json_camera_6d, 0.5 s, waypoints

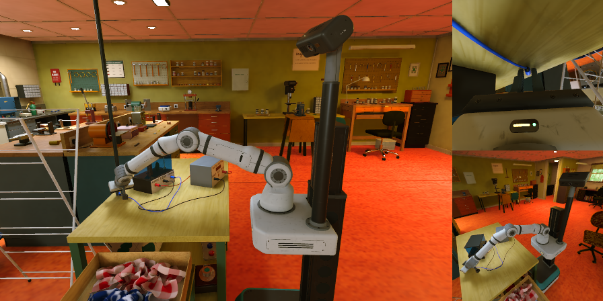R -573 227 1318, -41 53 75, -81 16 -56, 16. Base. Camera 569, -1 -97 -26
{"arm": {"position": [-0.573, 0.227, 1.318], "rotation": [0.416, 0.834, -0.364, -0.813, 0.162, -0.559], "gripper": 0.016}, "base": [0.000, 0.000, 0.000]}

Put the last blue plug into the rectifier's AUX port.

{"arm": {"position": [-0.572, 0.219, 1.316], "rotation": [0.410, 0.837, -0.363, -0.819, 0.164, -0.549], "gripper": 0.000}, "base": [0.000, 0.000, 0.001]}
